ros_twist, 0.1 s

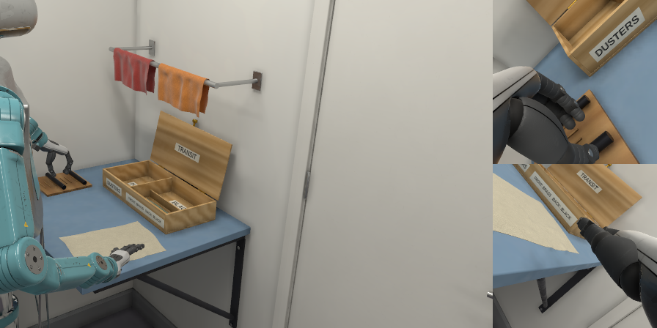R 330 -158 819, 31 28 -91, 67 62 42, 30, tips 56 104 75, 26 143 97, 4 154 102. L 297 515 881, 4 1 -100, -97 -23 -4, 31, tips 15 -23 124, 21 -70 125, 4 -70 125. Base. Camera -52 -1382 1675, 49 80 -36, 87 -49 9

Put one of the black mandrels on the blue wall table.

right_twist: {linear: {x: 0.000, y: 0.000, z: 0.000}, angular: {x: 0.00, y: 0.00, z: 0.00}}
right_gripper: {position: 0.030}
right_thumb: {thumb_x: 0.000, thumb_y: 0.000, thumb_z: 0.000}
right_index: {index_x: 0.000, index_y: 0.000, index_z: 0.000}
right_middle: {middle_x: 0.000, middle_y: 0.000, middle_z: 0.000}
left_twist: {linear: {x: -0.014, y: 0.122, z: -0.049}, angular: {x: 0.00, y: 0.00, z: 0.00}}
left_gripper: {position: 0.031}
left_thumb: {thumb_x: 0.000, thumb_y: 0.000, thumb_z: 0.000}
left_index: {index_x: 0.000, index_y: 0.000, index_z: 0.000}
left_middle: {middle_x: 0.000, middle_y: 0.000, middle_z: 0.000}
cmd_vel: {linear: {x: 0.000, y: 0.000}, angular: {z: 0.00}}
